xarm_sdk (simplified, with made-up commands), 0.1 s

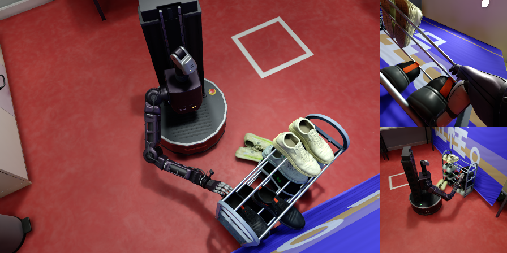R 619 95 418, 79 57 -20, 6 25 97, 81, tips 13 -31 89, 18 110 89, 4 111 91, -11 111 87, -26 105 69. Base. Camera 842 -49 1743, -43 3 -90, 20 98 -7
arm.set_servo_cartesian([619.0, 95.2, 418.3, 101.6, 9.5, 127.8])
arm.set_gripper_position(850)
arm.move_thumb(12.8, -31.4, 88.5)
arm.move_index(17.9, 109.8, 89.5)
arm.move_middle(3.6, 111.0, 91.1)
arm.move_ring(-10.6, 110.9, 87.5)
arm.move_little(-25.9, 105.4, 69.4)
base.move(0.0, 0.0, 0.0)

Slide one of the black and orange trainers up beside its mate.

arm.set_servo_cartesian([614.9, 91.9, 418.4, 101.6, 9.5, 127.8])
arm.move_index(18.2, 110.7, 89.8)
arm.move_middle(3.8, 111.0, 91.2)
arm.move_ring(-10.5, 110.2, 88.2)
arm.move_little(-25.3, 104.9, 70.0)
